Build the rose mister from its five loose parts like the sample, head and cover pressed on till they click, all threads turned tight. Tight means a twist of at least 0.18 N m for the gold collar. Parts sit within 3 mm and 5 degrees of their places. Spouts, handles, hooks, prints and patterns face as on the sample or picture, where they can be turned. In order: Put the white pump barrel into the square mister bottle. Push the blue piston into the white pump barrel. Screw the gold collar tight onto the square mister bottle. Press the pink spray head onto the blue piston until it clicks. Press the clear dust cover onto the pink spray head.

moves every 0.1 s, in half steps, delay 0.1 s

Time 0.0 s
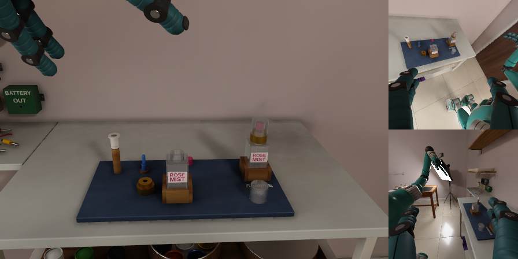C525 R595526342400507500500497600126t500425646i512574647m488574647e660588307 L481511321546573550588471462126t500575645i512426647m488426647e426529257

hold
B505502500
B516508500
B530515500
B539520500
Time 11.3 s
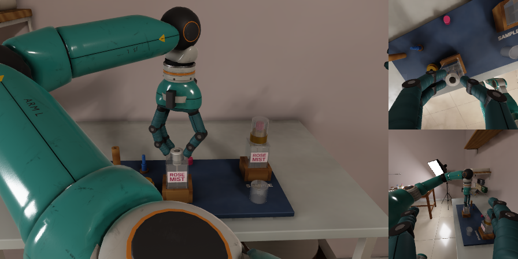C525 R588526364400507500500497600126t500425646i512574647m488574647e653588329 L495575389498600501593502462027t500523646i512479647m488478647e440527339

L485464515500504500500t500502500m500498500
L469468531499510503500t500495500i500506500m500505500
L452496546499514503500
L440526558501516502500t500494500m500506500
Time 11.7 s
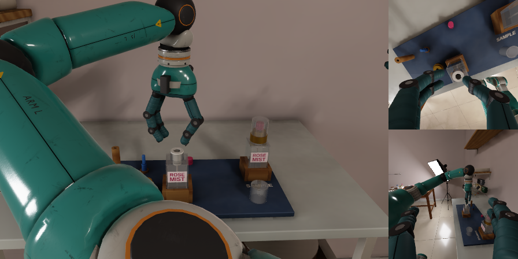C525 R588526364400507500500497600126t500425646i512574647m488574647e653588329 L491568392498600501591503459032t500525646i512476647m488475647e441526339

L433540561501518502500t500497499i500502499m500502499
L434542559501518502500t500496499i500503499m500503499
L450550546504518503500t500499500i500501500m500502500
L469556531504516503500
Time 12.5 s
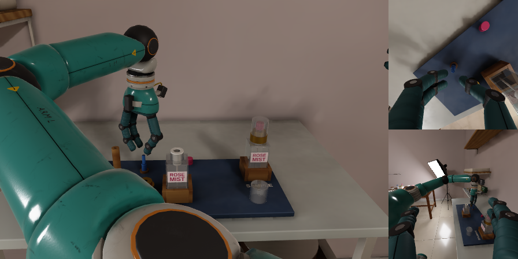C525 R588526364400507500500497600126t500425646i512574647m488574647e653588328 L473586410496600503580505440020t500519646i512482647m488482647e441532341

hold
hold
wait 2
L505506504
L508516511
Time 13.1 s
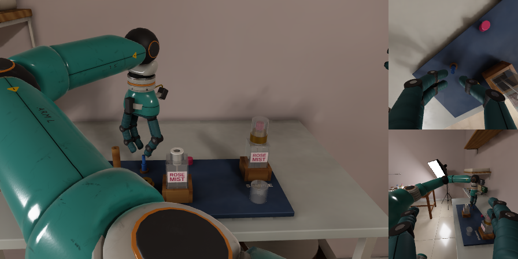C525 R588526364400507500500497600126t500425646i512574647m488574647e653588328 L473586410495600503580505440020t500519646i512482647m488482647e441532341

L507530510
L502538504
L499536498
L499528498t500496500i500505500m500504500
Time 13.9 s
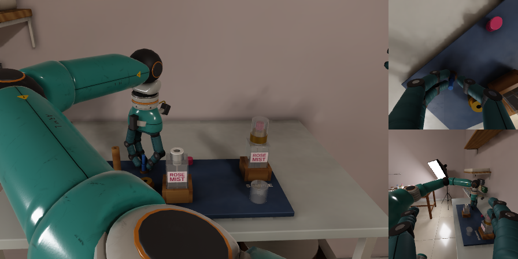C525 R588526364400507500500497600126t500425646i512574647m488574647e653588328 L474597411496600503580505440011t500515646i512487647m488486647e441536343

Lt500495500i500506500m500505500
Lt500495500i500506500m500506500
Lt500498499i500502499m500502499
Lt500495497i500503498m500505497
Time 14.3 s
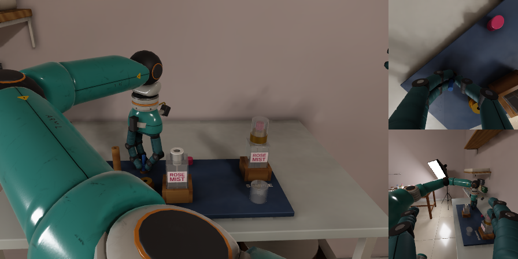C525 R588526364400507500500497600126t500425646i512574647m488574647e653588328 L474597411495600503580505440002t500511646i512493647m488490647e441537343

hold
Lt500493497i500504498m500506497
Lm500506498
Li500503499
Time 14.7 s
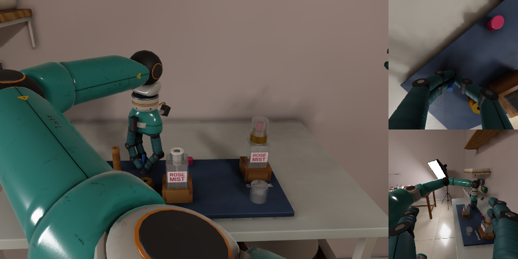C525 R588526364400507500500497600126t500425646i512574647m488574647e653588328 L474597411496600503580505440001t500510645i512494646m488490646e441537343

hold
hold
L500486500m500508497
L502470499
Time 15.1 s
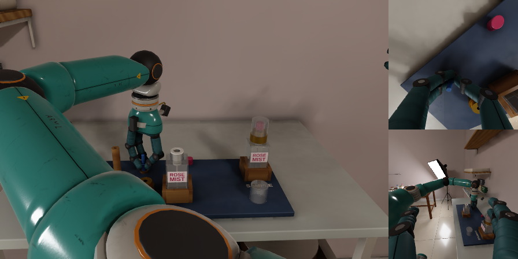C525 R588526364400507500500497600126t500425646i512574647m488574647e653588328 L474597411496600503580505440000t500509645i512495646m488490647e441537343

L504450495t500494498
L508436486500496500500
L517428473500490500500
L526426461500486500500
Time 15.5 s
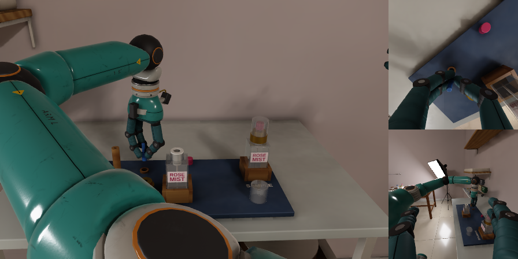C525 R588526364400507500500497600126t500425646i512574647m488574647e653588328 L475587410495600503580505441000t500509645i512495646m488490647e441533342

L532428453500484500500e496468484
L533434448499484498500
L538446441499482498500
L543462433500482500500
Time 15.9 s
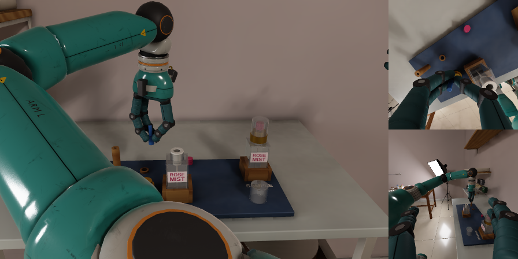C525 R588526364400507500500497600126t500425646i512574647m488574647e653589329 L481572400495600503586505450000t500509645i512495646m488490647e440527339

L542480434498484501500
L536494444497488499500
L528500460499492498500
L517502473500494500500
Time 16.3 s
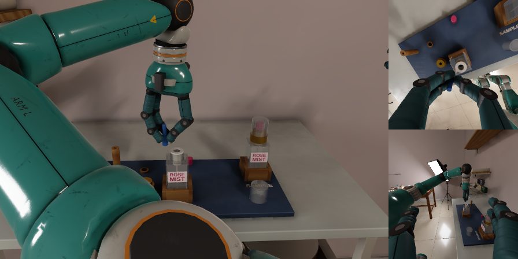C525 R588526364400507500500497600126t500425646i512574647m488574647e653588329 L490566386495600502592506461000t500509645i512495646m488490647e438525336

L508502486
L503502496
hold
hold
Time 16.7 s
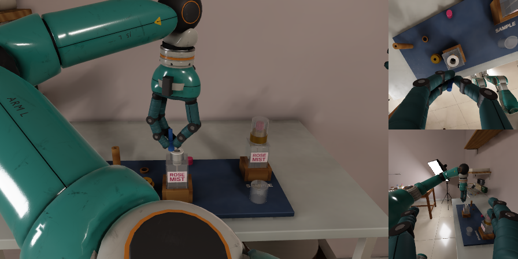C525 R588526364400507500500497600126t500425646i512574647m488574647e653588329 L493567382495600502593506463000t500509645i512495646m488490647e438525336

Li500501500m500508497
hold
hold
L506502511497500499500
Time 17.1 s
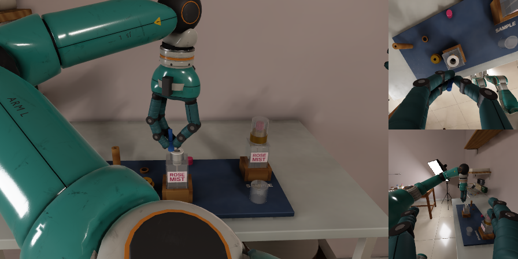C525 R588526364400507500500497600126t500425646i512574647m488574647e653588329 L493567382495600502593506463000t500509645i512495646m488490647e438525336

L510506522496500500500
L512508530496500500500
L512510530496500500500
L508512519
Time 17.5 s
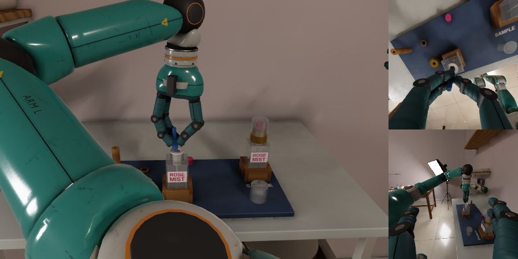C525 R588526364400507500500497600126t500425646i512574647m488574647e653588329 L495568387495600499593504463000t500509645i512495646m488490647e441525339

L504514507
L501514502
L500514500
L500512500
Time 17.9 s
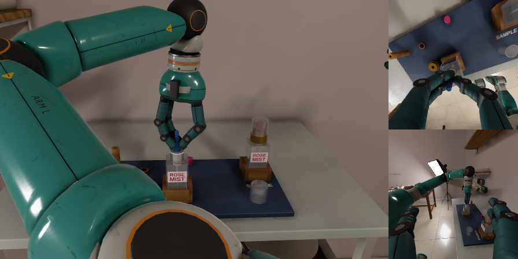C525 R588526364400507500500497600126t500425646i512574647m488574647e653588329 L495571389495600498593504463000t500509645i512495646m488490647e443526341

L500514500e499496498
L500512500
L500506500
hold
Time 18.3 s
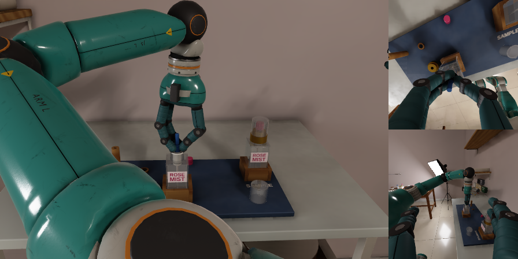C525 R588526364400507500500497600126t500425646i512574647m488574647e653588328 L496572389495600498593504463000t500508645i512495646m488490647e442526341

hold
L500500500
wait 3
L500504500t500497499i500501500m500505498
Lt500499500i500501500m500501500
Lt500501500i500499500m500499500
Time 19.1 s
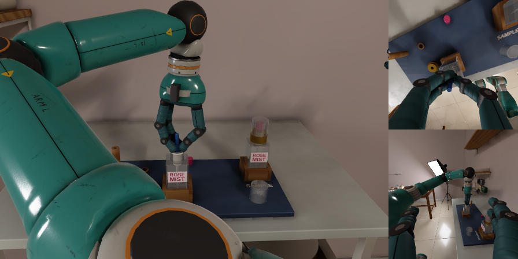C525 R588526364400507500500497600126t500425646i512574647m488574647e653588328 L496572389495600498593504463000t500509645i512495646m488490647e442526341

Lt500503500i500497500m500497500
Lt500504500i500495500m500496500
L500502500t500507500i500490501m500493500
L500488500t500507500i500486501m500491500
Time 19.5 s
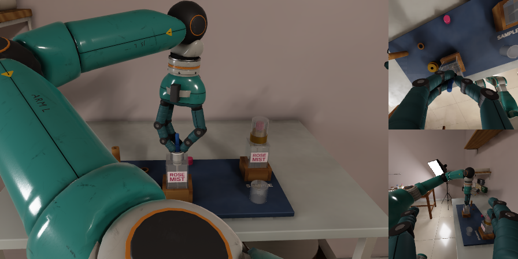C525 R588526364400507500500497600126t500425646i512574647m488574647e653588328 L496573389495600498593504463003t500511645i512494646m488488646e442526341

L500472500i500486501m500491500
L499454498i500489500
L496446497i500498500m500501500
L487462493i500502500m500503500
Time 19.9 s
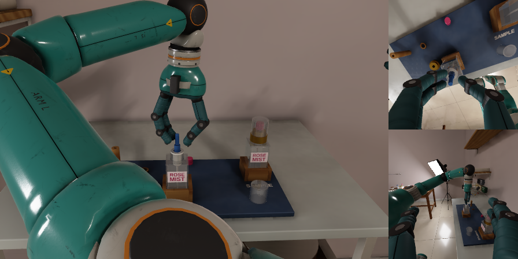C525 R588526364400507500500497600126t500425646i512574647m488574647e653588328 L495567389495600498593504463021t500518645i512480646m488479646e443525341

L481482490
L485494494m500502500
hold
Li500501500
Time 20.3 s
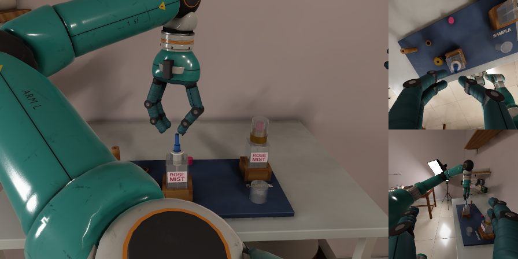C525 R588526364400507500500497600126t500425646i512574647m488574647e653588328 L493561387495600498593504463019t500518645i512482646m488482646e442523339

hold
hold
L493500508
L488502516
L488508516
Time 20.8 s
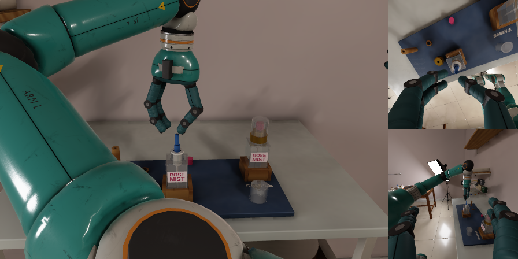C525 R588526364400507500500497600126t500425646i512574647m488574647e653588328 L492561388495600498593504463019t500518645i512482646m488482646e442523340

L492514514
L495516507
L496518502
L498520501
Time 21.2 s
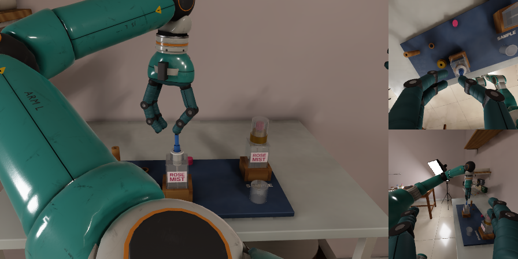C525 R588526364400507500500497600126t500425646i512574647m488574647e653588328 L490563391495600498593504463018t500518645i512482646m488482646e442524340

L498520501t500502501
L498520501
L498520501
hold
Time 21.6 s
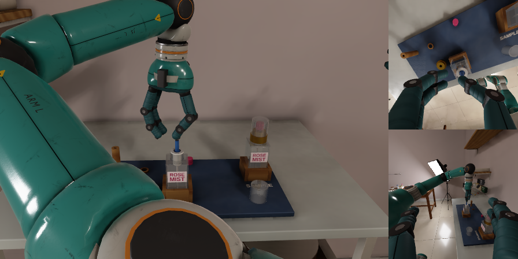C525 R588526364400507500500497600126t500425646i512574647m488574647e653588328 L490567391495600498593504463018t500518645i512482646m488482646e441525340

hold
L498512501t500503502
Lt500504502
L498508501t500509502i500495500m500495500
L496496502t500520501i500487500m500487500
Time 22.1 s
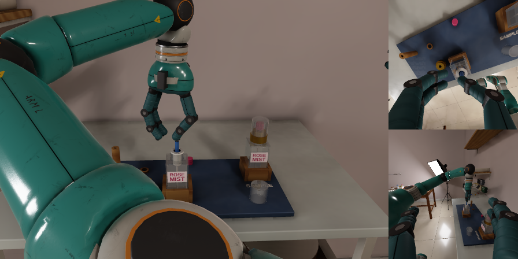C525 R588526363400507500500497600126t500425646i512574647m488574647e653588328 L490567391496600499593503463017t500517645i512482646m488482646e441526340

L494482501499496503500t500524501i500486500m500486500
L482476501500474500500t500518500m500490500
L469482501502448499500t500503500e489488483
L458500502502430499500t500495500
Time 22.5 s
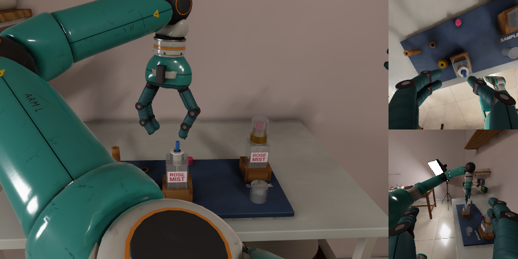C525 R588526364400507500500497600126t500425646i512574647m488574647e653588328 L488564391496600498596504471051t500538646i512470646m488470647e441525339

L458516502502420499500
L467532502502416499500
L480542502502414499500
L491550500503414501500
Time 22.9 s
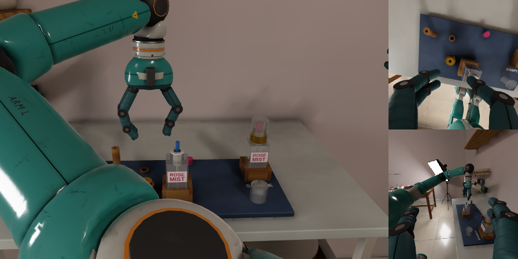C525 R588526364400507500500497600126t500425646i512574647m488574647e653588328 L480567392498600497596503528049t500534646i512468646m488468647e437525335

L497556499503414501500
L500558500504416500500e490506490
L500556500504416500500e493502492
L500552500503422501500
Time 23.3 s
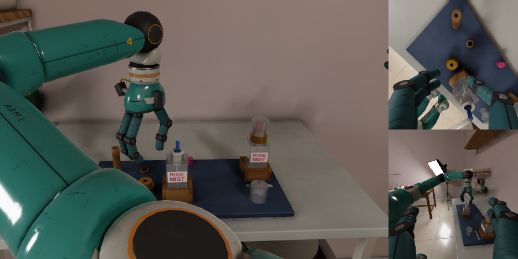C525 R588526364400507500500497600126t500425646i512574647m488574647e653588328 L479579392500600498559501581048t500534646i512468646m488468647e434528333

L500546500503430501500
L500534500503448501500
L502522499500466500500
L502512499500484500500
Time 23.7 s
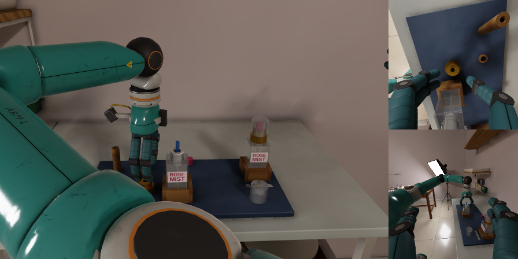C525 R588526364400507500500497600126t500425646i512574647m488574647e653588329 L479589392500600500512500599048t500534646i512468646m488468647e433529332

L500504500
hold
L500498500500500500500
hold
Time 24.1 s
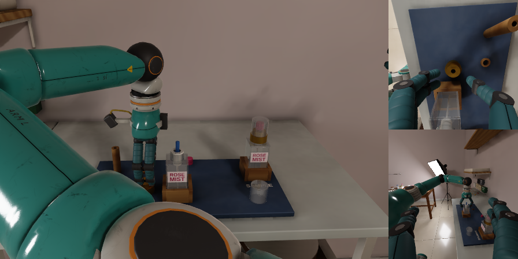C525 R588526364400507500500497600126t500425646i512574647m488574647e653588329 L479590392500600500504500600048t500534646i512468646m488468647e433530332

L500500500
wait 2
L494512501
L489524501
L489532501
L494534501t500495499i500504500m500504500
